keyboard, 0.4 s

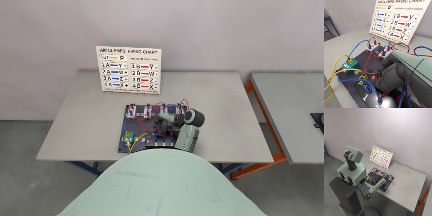R -32 738 343, -48 81 -34, -36 17 92, 4, tips 18 39 149, 22 71 150, 8 52 85, -13 49 75. Base. Head 0 56. Camera 811, 0 83 56, 100 0 0

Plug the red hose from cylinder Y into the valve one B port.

> d3 r2 s1 i4 q1 z4 thumb -1 0 0 index 0 -1 0 middle 0 0 1 ring 0 -1 2
